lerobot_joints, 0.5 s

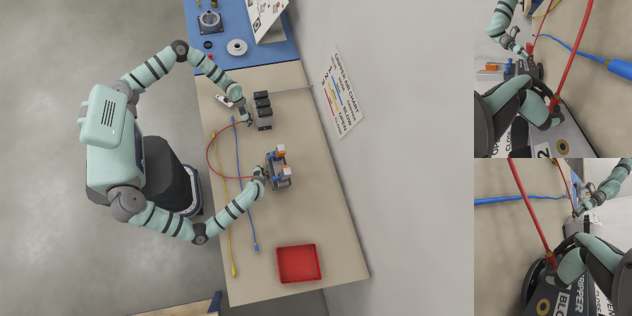R joints 53 38 -27 80 96 -73 -56, 629 -150 49, 53 4 -85, -5 100 1, 5, tips 15 26 90, 15 49 92, 5 38 53. L joints 100 54 -115 81 -15 20 57, 626 147 47, 53 -4 -84, 6 100 -2, 5, tips 15 -26 91, 16 -50 92, 5 -38 52. Torso joints 232. Base. Camera 445 -431 1227, 6 31 -95, 98 -18 0
{"right_j1.pos": 52.7, "right_j2.pos": 38.2, "right_j3.pos": -27.4, "right_j4.pos": 79.6, "right_j5.pos": 95.9, "right_j6.pos": -72.9, "right_j7.pos": -56.3, "right_grip.pos": 6, "right_thumb_x.pos": 15.1, "right_thumb_y.pos": 25.8, "right_thumb_z.pos": 90.1, "right_index_x.pos": 15.5, "right_index_y.pos": 49.5, "right_index_z.pos": 91.7, "right_middle_x.pos": 5.3, "right_middle_y.pos": 37.6, "right_middle_z.pos": 53.2, "left_j1.pos": 99.8, "left_j2.pos": 54.4, "left_j3.pos": -114.9, "left_j4.pos": 81.3, "left_j5.pos": -15.4, "left_j6.pos": 20.1, "left_j7.pos": 56.9, "left_grip.pos": 6, "left_thumb_x.pos": 14.9, "left_thumb_y.pos": -26.2, "left_thumb_z.pos": 90.5, "left_index_x.pos": 15.9, "left_index_y.pos": -49.9, "left_index_z.pos": 91.6, "left_middle_x.pos": 5.2, "left_middle_y.pos": -37.8, "left_middle_z.pos": 52.2, "t1.pos": 231.6, "forward.pos": 0.0, "left.pos": 0.0, "turn_left.pos": 0.0}

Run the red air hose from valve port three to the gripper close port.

{"right_j1.pos": 53.9, "right_j2.pos": 37.3, "right_j3.pos": -27.5, "right_j4.pos": 77.3, "right_j5.pos": 96.1, "right_j6.pos": -73.0, "right_j7.pos": -57.4, "right_grip.pos": 0, "right_thumb_x.pos": 15.6, "right_thumb_y.pos": 31.2, "right_thumb_z.pos": 88.0, "right_index_x.pos": 16.3, "right_index_y.pos": 44.3, "right_index_z.pos": 89.2, "right_middle_x.pos": 5.3, "right_middle_y.pos": 37.7, "right_middle_z.pos": 53.2, "left_j1.pos": 99.2, "left_j2.pos": 53.3, "left_j3.pos": -114.3, "left_j4.pos": 78.9, "left_j5.pos": -15.6, "left_j6.pos": 21.6, "left_j7.pos": 56.3, "left_grip.pos": 0, "left_thumb_x.pos": 15.0, "left_thumb_y.pos": -31.2, "left_thumb_z.pos": 88.6, "left_index_x.pos": 16.4, "left_index_y.pos": -44.7, "left_index_z.pos": 89.1, "left_middle_x.pos": 5.2, "left_middle_y.pos": -37.9, "left_middle_z.pos": 52.1, "t1.pos": 231.6, "forward.pos": 0.2, "left.pos": 0.2, "turn_left.pos": 0.0}
